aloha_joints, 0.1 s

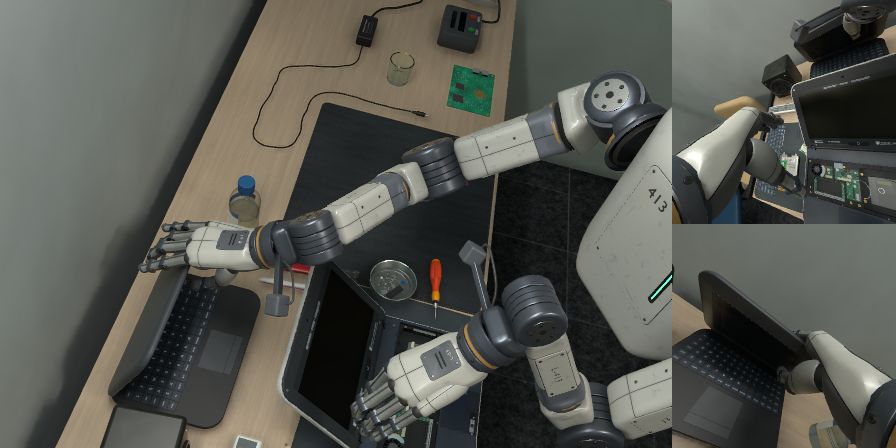R joints 46 20 -38 74 -5 -75 60, 628 -220 100, 24 -14 -96, 83 -49 27, 57, tips 17 50 119, 24 125 114, 4 120 123, -14 117 117, -36 120 90. L joints 26 -8 -24 122 -13 -115 17, 428 49 170, 0 0 -100, -100 0 0, 96, tips 15 12 123, 21 -106 124, 4 -106 125, -13 -107 122, -28 -104 102. Torso joints 461. Camera 758 356 1021, -31 -54 -78, -93 33 15
[0.455, -0.145, -0.416, 2.134, -0.230, -2.005, 0.291, 1.00, 0.015, 0.012, 0.123, 0.021, -0.106, 0.124, 0.004, -0.106, 0.125, -0.013, -0.107, 0.122, -0.028, -0.104, 0.102, 0.802, 0.352, -0.666, 1.295, -0.079, -1.302, 1.044, 0.60, 0.017, 0.050, 0.119, 0.024, 0.125, 0.114, 0.004, 0.120, 0.123, -0.014, 0.117, 0.117, -0.036, 0.120, 0.090, 0.461]

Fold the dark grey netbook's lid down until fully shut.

[0.456, -0.146, -0.416, 2.135, -0.230, -2.007, 0.290, 1.00, 0.015, 0.012, 0.123, 0.021, -0.106, 0.124, 0.004, -0.106, 0.125, -0.013, -0.107, 0.122, -0.028, -0.104, 0.102, 0.844, 0.350, -0.634, 1.296, 0.007, -1.363, 0.971, 0.57, 0.017, 0.052, 0.119, 0.025, 0.124, 0.115, 0.004, 0.120, 0.123, -0.014, 0.118, 0.117, -0.035, 0.119, 0.090, 0.461]
